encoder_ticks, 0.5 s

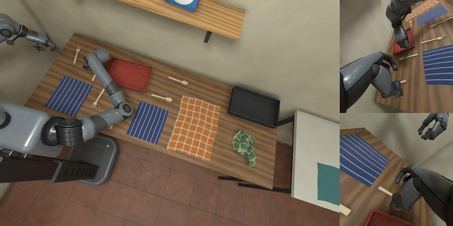R joints 40 35 -38 101 74 -76 -34, 547 -32 100, 0 0 -100, 8 100 0, 16, tips 17 24 107, 26 69 109, 6 44 75, -13 40 67. L joints 34 71 -24 114 95 -70 -21, 545 216 213, -1 -1 -100, -45 89 0, 16, tips 17 -24 107, 26 -69 109, 6 -44 75, -13 -40 67. Torso joints 706. Base. Camera 8 -585 1146, 35 -2 -94, 24 -96 11
2499,2449,1620,3201,2893,1188,1663,16,17,24,107,26,69,109,6,44,75,-13,40,67,2438,2851,1780,3349,3132,1250,1804,16,17,-24,107,26,-69,109,6,-44,75,-13,-40,67,706,0,0,2048

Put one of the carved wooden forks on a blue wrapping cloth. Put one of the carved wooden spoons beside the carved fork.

2544,2399,1598,3086,2898,1205,1601,17,17,23,107,26,69,109,6,44,75,-13,40,66,2547,2668,1664,3083,3092,1229,1591,17,17,-23,107,26,-69,109,6,-44,75,-13,-40,67,706,0,0,2048
